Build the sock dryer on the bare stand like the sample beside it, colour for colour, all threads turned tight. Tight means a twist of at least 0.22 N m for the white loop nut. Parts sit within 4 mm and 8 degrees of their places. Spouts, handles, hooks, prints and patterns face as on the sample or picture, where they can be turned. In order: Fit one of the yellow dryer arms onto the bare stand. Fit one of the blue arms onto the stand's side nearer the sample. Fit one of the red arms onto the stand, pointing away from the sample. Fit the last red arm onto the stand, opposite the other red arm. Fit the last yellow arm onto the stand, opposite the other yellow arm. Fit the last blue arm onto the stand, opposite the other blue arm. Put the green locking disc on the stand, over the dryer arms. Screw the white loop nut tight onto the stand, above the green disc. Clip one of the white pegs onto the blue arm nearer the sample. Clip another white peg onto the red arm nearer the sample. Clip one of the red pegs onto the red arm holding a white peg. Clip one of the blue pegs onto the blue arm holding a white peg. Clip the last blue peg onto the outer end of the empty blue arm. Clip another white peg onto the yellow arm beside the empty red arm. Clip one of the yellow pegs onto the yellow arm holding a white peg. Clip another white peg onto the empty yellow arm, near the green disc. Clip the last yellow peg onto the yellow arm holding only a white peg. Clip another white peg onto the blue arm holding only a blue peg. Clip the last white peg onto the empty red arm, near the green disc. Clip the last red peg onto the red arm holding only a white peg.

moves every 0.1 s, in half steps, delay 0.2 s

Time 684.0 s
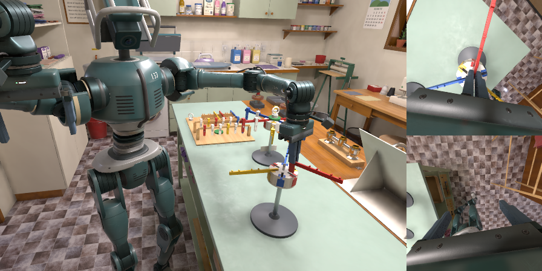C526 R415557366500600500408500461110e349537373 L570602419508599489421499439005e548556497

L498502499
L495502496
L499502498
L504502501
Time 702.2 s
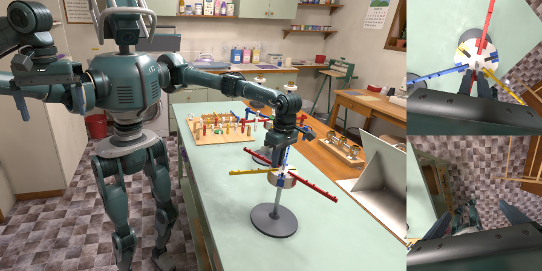C526 R408557393500600500408500461110e341537400 L562612430499600500420499439015e526561495

hold
L501482502
L502462507
L501452519
L497458539500502500507
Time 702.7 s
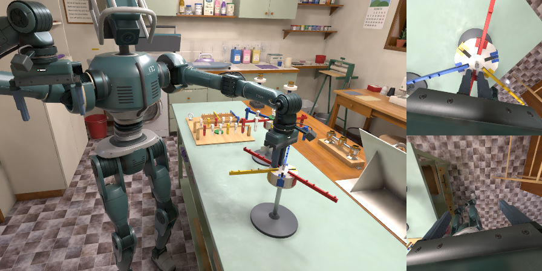C526 R408557393500600500408500461110e341537400 L562610430499600500421500439015e527559496

L495474567
L494490592500504500500
L491498614500504500500
L489500628499506502500
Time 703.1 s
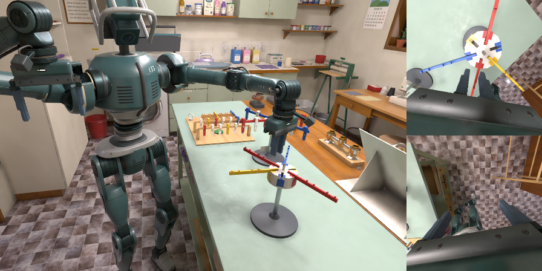C526 R408557393500600500408500461110e341537400 L561602441500600500420500440022e536559513

L487500636501506502500
L487500636501506502500
L487500636501506502500
L487500638502508501500
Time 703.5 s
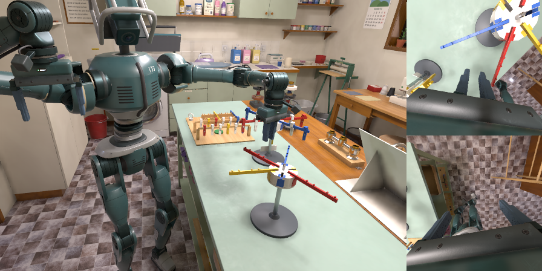C526 R408557393500600500408500461110e341537400 L559602467501600500417500444022e541561542

L485500637502508501500
L485500637499508502500
L485500637499508502500
L485500637502508501500
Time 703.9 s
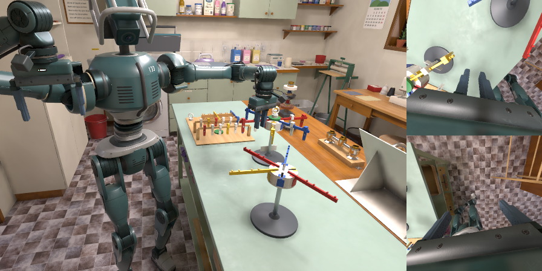C526 R408557393500600500408500461110e341537400 L556602496501600500415501448022e536561570

L483500637502508501500
L481500636501508502500
L479500636501508502500
L477500635500508500500e394492590
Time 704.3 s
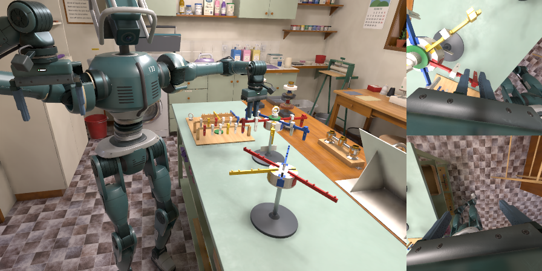C526 R408557393500600500408500461110e341537400 L553602525501600500412501453022e520558595

L475500634500508500500
L473500634500508500500
L474508632502508501500
L474518630502506501500e395502538
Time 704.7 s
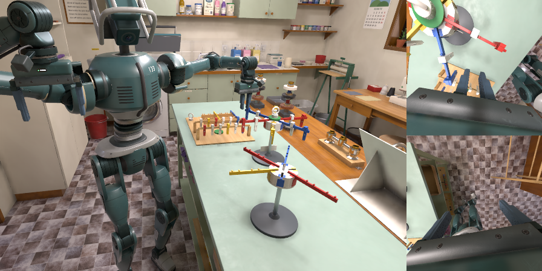C526 R408557393500600500408500461110e341537400 L548602553501600500409501458022e497556612

L473532628502506501500e398504528
L472546623500508500500e407506519
L470552623500508500500e413508512
L471552621500508500500e427510506
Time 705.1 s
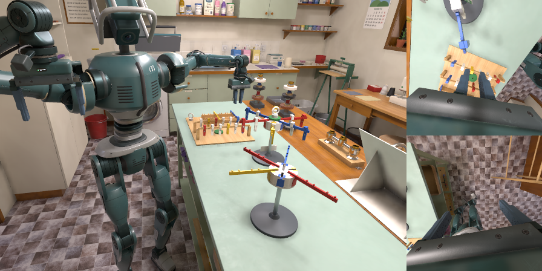C526 R408557393500600500408500461110e341537400 L542607581501600501407501463022e475557618

L468552622502508501500e437510502
L469552620502506501500e446514501
L469552620500506500500e456514500
L467554620500506500500e466518496
